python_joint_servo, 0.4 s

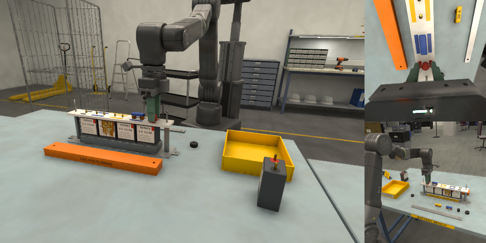R joints -19 37 66 0 77 -94, 611 125 122, 0 0 -100, -92 -40 0, 31. Torso joints 375. Base. Camera 1039 566 321, -75 -58 -33, -62 78 3
arm.servo_j([-0.338, 0.652, 1.150, 0.001, 1.340, -1.646])
arm.gripper.move(0.031)
torso.move(0.375)
base.move(0.000, 0.000, 0.000)

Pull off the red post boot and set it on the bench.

arm.servo_j([-0.338, 0.649, 1.148, 0.001, 1.347, -1.646])
arm.gripper.move(0.000)
